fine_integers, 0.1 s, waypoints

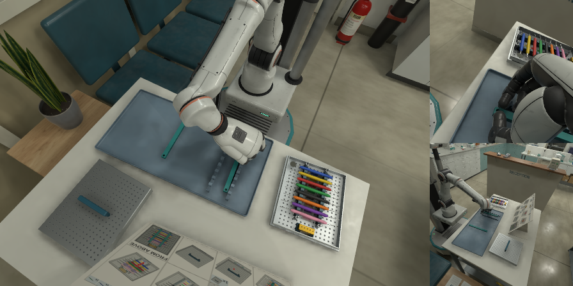R 483 94 10, -28 -2 -96, -3 100 -2, 0, tips 25 52 155, 26 81 157, 9 61 101, -14 57 90, -30 56 81. Base. Camera 853 142 682, -43 -18 -88, -45 89 4
48343,9379,1002,374,-28613,295,0,2542,5151,15479,2630,8074,15678,927,6075,10097,-1401,5718,8985,-3003,5618,8094,0,0,0

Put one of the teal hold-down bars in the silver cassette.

48343,9379,1602,403,-28601,280,0,2585,6251,14979,2793,6976,15180,928,6087,9584,-1401,5770,8577,-2907,5706,7796,-15,-1,0
